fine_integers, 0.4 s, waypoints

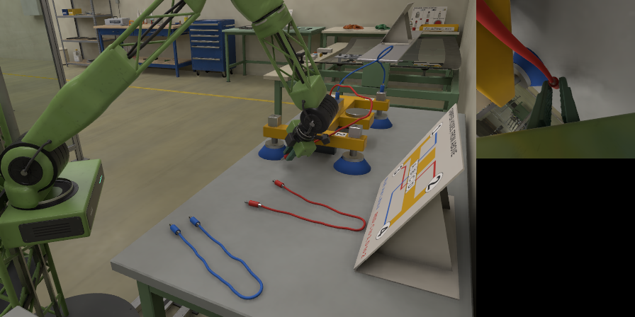R 801 79 31, -18 59 -79, 8 -79 -61, 14. Base. Camera 413 -1002 533, 18 90 -40, 98 -21 -4
80120,7864,3084,-24819,-1731,1914,1450,0,0,0

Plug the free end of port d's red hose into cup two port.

85313,3801,16113,-25958,-3536,-2607,0,18,13,0
